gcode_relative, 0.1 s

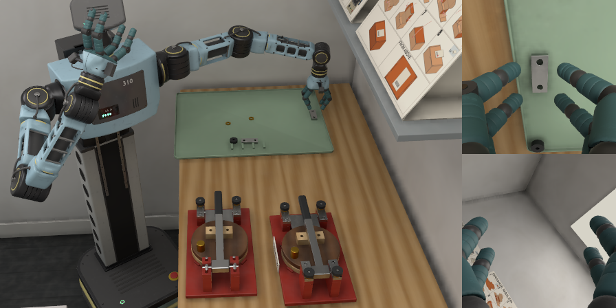R 345 -63 681, -26 61 75, 28 -70 66, 99, tips 19 -58 131, 19 58 131, -19 58 131, -19 -58 131. L 221 762 71, 0 -1 -100, -55 -84 0, 35, tips 18 25 131, 19 -26 131, -19 -26 131, -19 25 131. Base. Camera 1558 -518 1282, -65 43 -63, 55 83 0

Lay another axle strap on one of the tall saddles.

T1 G91 G1 X-0.4 Y-0.3 Z0.1 A0.0 B0.0 C0.0 S99.5
T2 G91 G1 X0.0 Y0.0 Z0.0 A0.0 B0.0 C0.0 S34.8
M100 (base) -2.9 1.3 0.0
